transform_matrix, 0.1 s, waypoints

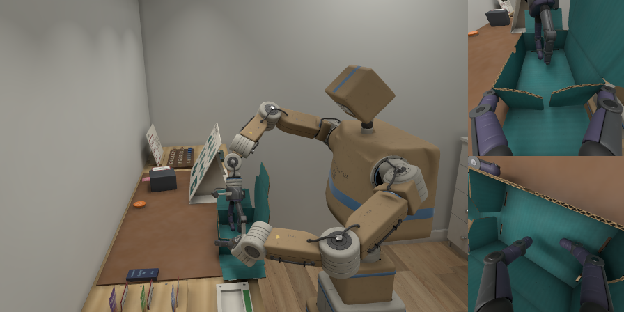R 467 -27 35, 1 40 -92, 30 -87 -38, 45, tips 0 -31 146, 0 31 146. L 463 88 48, -1 -91 -41, -100 1 -1, 126, tips 0 81 140, 0 -78 142. Base. Camera 560 1185 693, -7 -95 -30, -100 8 -3
right matrix: 0.953 0.304 0.008 0.467 0.276 -0.875 0.399 -0.027 0.128 -0.378 -0.917 0.035; gripper: 0.045; thumb: 0.000 -0.031 0.146; index: 0.000 0.031 0.146
left matrix: -0.010 -1.000 -0.007 0.463 -0.409 0.010 -0.913 0.088 0.913 -0.007 -0.409 0.048; gripper: 0.126; thumb: 0.000 0.081 0.140; index: 0.000 -0.078 0.142
base: 0.000 0.000 0.000

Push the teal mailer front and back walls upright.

right matrix: 0.953 0.302 0.002 0.467 0.275 -0.871 0.407 -0.028 0.125 -0.388 -0.913 0.027; gripper: 0.071; index: 0.000 0.055 0.148
left matrix: -0.012 -1.000 -0.010 0.463 -0.410 0.014 -0.912 0.088 0.912 -0.007 -0.411 0.046; gripper: 0.120; thumb: 0.000 0.063 0.150; index: 0.000 -0.052 0.152
base: -0.001 0.000 0.000
